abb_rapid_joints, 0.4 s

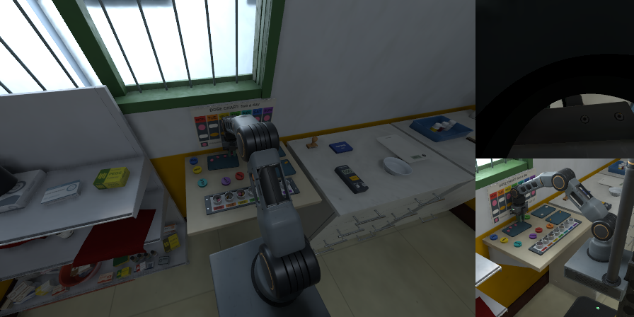R joints 1 47 74 -1 59 6, 621 -16 42, 0 -1 -100, -13 -99 1, 16. Torso joints 480. Base. Camera 17 142 649, 66 -21 -72, -30 -95 0
MoveAbsJ [1.4,47.1,73.6,-0.7,59.2,6.4], vmax, fine, tool0;
g_MoveTo 16.2;
Set_torso [480.2];
Set_base [0.0,0.0,0.0];

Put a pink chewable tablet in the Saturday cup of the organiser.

MoveAbsJ [6.1,32.7,95.5,-0.7,51.7,1.9], vmax, fine, tool0;
g_MoveTo 14.0;
